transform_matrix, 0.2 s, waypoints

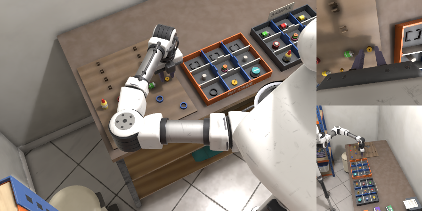R 690 -38 34, -1 0 -100, -25 -97 0, 31. Base. Camera 122 418 1085, 41 -29 -87, -65 -76 -5
matrix: 0.968 -0.250 -0.006 0.690 -0.250 -0.968 -0.002 -0.038 -0.005 0.003 -1.000 0.034; gripper: 0.031
base: 0.000 0.000 0.000

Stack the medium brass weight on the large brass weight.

matrix: 0.968 -0.250 -0.006 0.689 -0.250 -0.968 -0.002 -0.039 -0.006 0.004 -1.000 0.023
